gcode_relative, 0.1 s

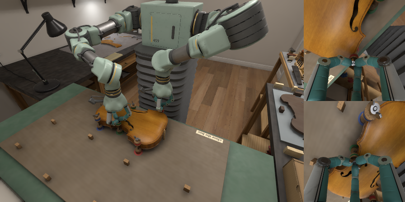R 510 -18 913, -1 -1 -100, -100 -1 1, 8, tips 0 -13 132, 15 3 132, -6 6 130. L 342 111 914, 0 0 -100, -36 -93 0, 7, tips 0 10 130, 10 -9 132, -11 3 128. Base. Camera 850 332 1392, -69 -37 -62, -47 88 0

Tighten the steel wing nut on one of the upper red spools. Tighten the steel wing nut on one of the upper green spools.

T1 G91 G1 X0.0 Y0.0 Z0.0 A0.1 B0.0 C0.8 S0.0
T1 M100 (thumb) 0.0 -5.1 4.2
T1 M100 (index) 8.6 3.0 7.2
T1 M100 (middle) -5.2 3.9 6.0
T2 G91 G1 X0.0 Y0.0 Z0.0 A0.0 B0.2 C1.0 S0.0
T2 M100 (thumb) 0.0 2.5 1.9
T2 M100 (index) 5.1 -8.4 8.5
T2 M100 (middle) -8.0 5.6 4.0
